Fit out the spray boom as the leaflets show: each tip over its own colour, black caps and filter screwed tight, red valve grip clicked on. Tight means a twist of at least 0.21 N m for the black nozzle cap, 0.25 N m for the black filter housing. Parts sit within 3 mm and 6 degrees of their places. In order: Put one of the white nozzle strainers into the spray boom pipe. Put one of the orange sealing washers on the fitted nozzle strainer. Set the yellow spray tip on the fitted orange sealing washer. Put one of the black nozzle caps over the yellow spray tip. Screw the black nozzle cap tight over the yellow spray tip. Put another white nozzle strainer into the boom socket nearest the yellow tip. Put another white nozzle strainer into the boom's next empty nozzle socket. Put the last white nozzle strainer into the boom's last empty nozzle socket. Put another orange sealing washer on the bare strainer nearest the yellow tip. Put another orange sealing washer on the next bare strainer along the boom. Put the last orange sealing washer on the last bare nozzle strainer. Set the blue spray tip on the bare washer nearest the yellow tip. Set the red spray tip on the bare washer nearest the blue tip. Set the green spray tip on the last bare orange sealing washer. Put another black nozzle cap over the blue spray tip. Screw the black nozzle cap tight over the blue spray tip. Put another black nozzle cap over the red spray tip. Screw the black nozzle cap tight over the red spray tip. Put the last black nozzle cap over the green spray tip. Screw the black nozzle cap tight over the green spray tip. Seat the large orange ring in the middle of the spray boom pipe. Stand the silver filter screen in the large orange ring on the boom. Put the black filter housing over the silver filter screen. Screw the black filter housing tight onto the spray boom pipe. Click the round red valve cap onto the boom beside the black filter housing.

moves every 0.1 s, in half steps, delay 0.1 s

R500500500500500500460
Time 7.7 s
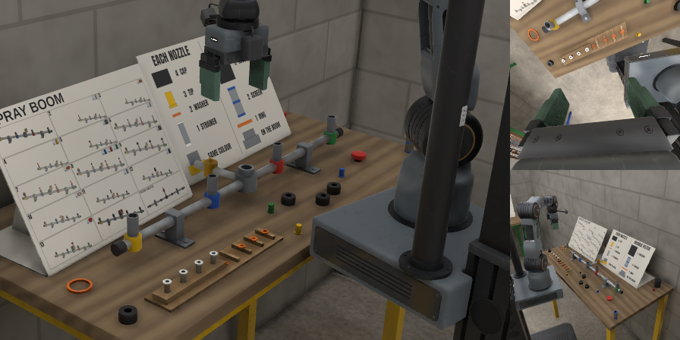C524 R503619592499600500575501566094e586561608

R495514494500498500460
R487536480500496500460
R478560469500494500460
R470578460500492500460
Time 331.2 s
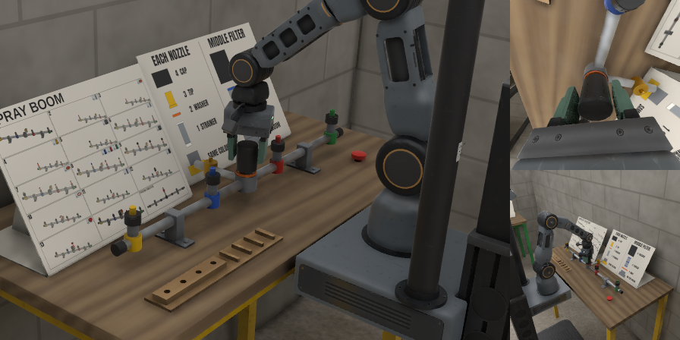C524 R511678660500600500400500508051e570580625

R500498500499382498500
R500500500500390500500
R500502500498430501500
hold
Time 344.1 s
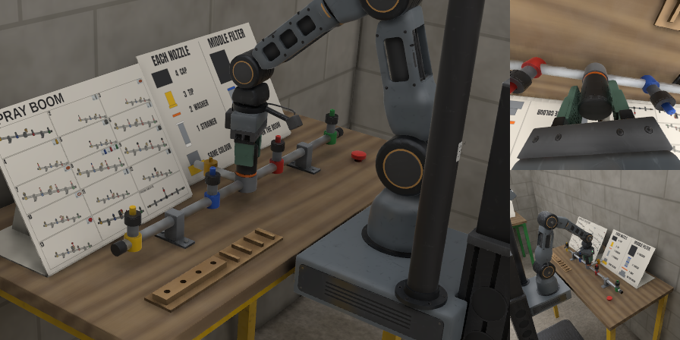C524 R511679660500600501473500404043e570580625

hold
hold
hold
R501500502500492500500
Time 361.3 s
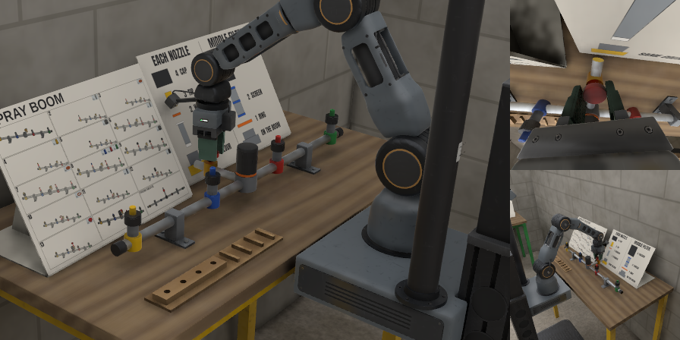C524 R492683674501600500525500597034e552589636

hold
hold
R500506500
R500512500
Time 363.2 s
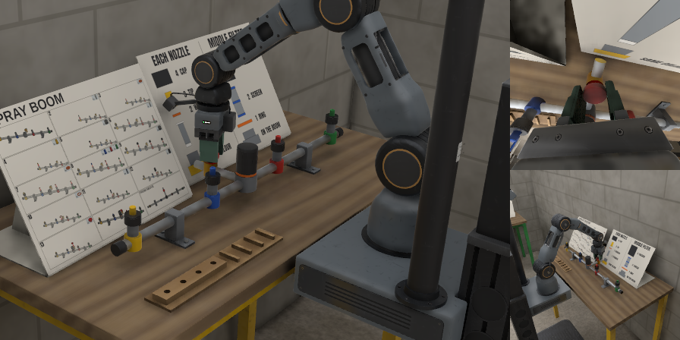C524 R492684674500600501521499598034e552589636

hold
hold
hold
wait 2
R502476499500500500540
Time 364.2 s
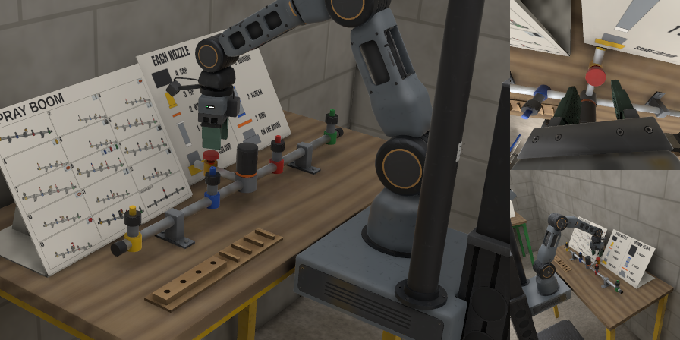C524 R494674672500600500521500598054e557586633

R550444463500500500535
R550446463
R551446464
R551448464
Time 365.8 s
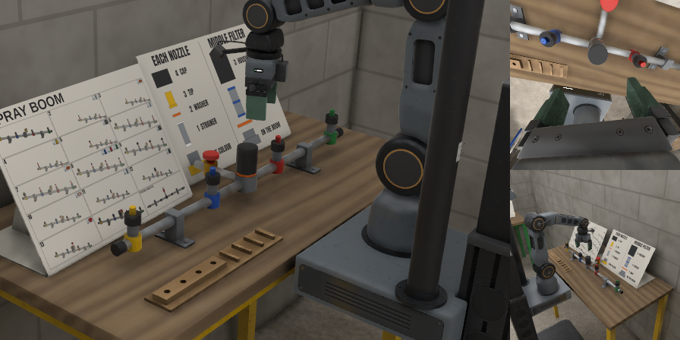C524 R517650655500600500521500598094e587577615

hold
hold
hold
hold
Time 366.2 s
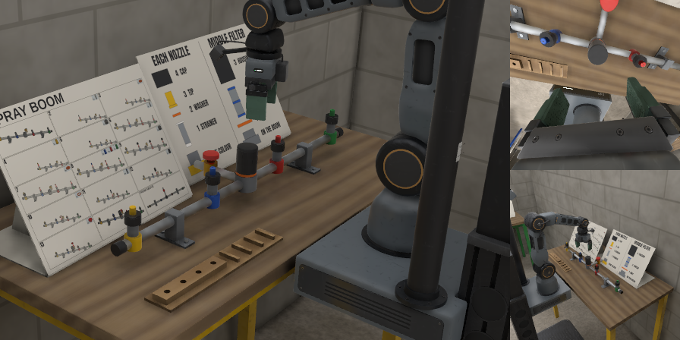C524 R517650655500600500521500598094e587577615

done
